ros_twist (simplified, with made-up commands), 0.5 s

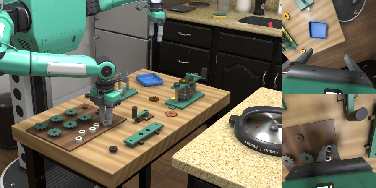R 607 -226 25, 0 1 -100, 100 1 0, 21. L 436 329 203, 1 -1 -100, -82 58 -2, 110. Base. Camera 1488 -1197 699, -55 74 -40, 80 60 1

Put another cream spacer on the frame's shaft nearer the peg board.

right_twist: {linear: {x: -0.001, y: 0.004, z: 0.032}, angular: {x: 0.00, y: 0.00, z: 0.00}}
right_gripper: {position: 0.013}
left_twist: {linear: {x: 0.000, y: 0.000, z: 0.000}, angular: {x: 0.00, y: 0.00, z: 0.00}}
left_gripper: {position: 0.110}
cmd_vel: {linear: {x: 0.000, y: 0.000}, angular: {z: 0.000}}
